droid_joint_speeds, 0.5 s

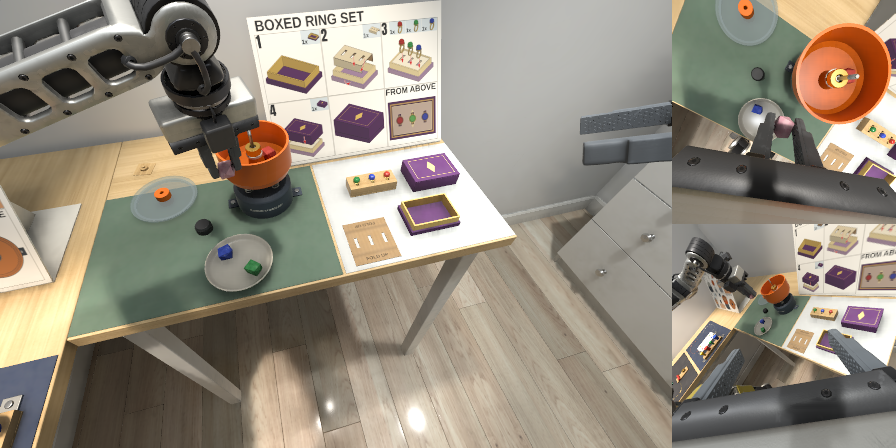R joints 13 45 25 118 -76 93 -15, 388 -266 292, 38 80 -46, 80 -54 -28, 110. L joints 78 38 -72 104 -109 103 94, 473 172 178, 18 11 -98, 54 -84 0, 24. Torso joints 469. Base. Camera 116 1 484, 62 1 -78, 1 -100 0

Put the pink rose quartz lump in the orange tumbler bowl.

[-0.02, -0.01, 0.01, 0.00, -0.01, 0.00, -0.02, 0.00, 0.30, -0.42, -0.05, -1.30, 0.25, -0.02, -0.15, 1.00, 0.007, 0.000, 0.000, 0.000]
